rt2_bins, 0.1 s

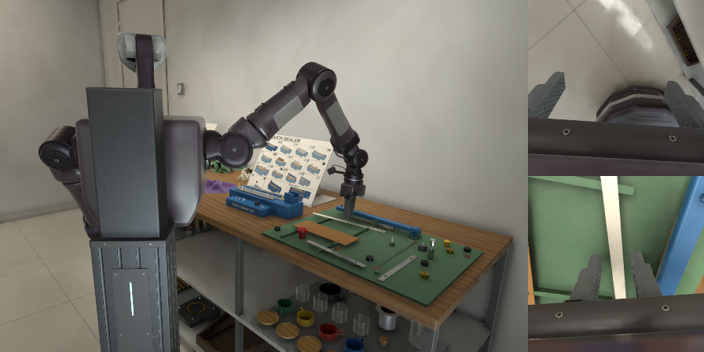R 305 -637 811, 3 4 -100, 81 -59 0, 32. L 554 186 649, 0 0 -100, 0 -100 0, 110. Base. Camera -885 -244 1237, 97 -7 -23, -6 -100 2

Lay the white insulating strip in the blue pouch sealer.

0 128 129 122 128 128 128 180 128 128 128 128 128 128 0 128 128 128
